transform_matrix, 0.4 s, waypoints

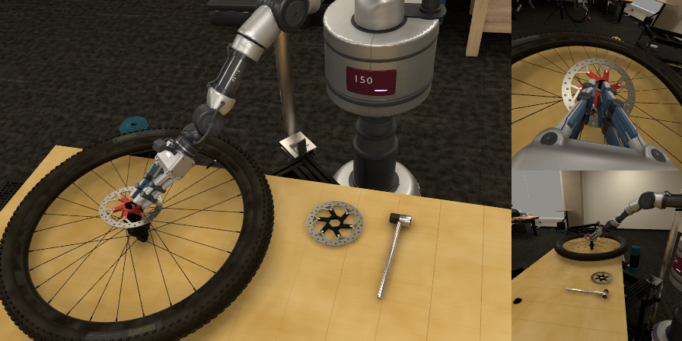R 724 -481 157, 66 -55 -50, -65 -76 -3, 12. Camera 1417 185 1080, -64 -31 -70, -31 94 -14
matrix: 0.364 -0.653 0.664 0.724 -0.350 -0.756 -0.553 -0.481 0.863 -0.031 -0.504 0.157; gripper: 0.012

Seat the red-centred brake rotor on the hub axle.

matrix: 0.363 -0.654 0.664 0.728 -0.349 -0.756 -0.553 -0.487 0.864 -0.031 -0.503 0.156; gripper: 0.000
